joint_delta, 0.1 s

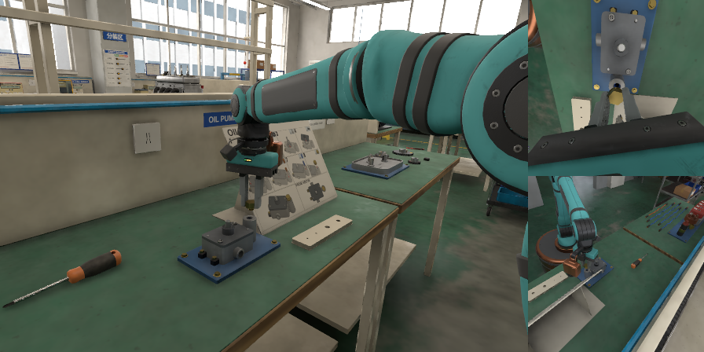R joints 30 14 85 0 81 47, 706 -369 113, 0 0 -100, 97 22 0, 23. Camera 289 212 390, 53 -80 -28, -83 -56 4

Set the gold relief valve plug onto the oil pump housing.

R499501510502490506491
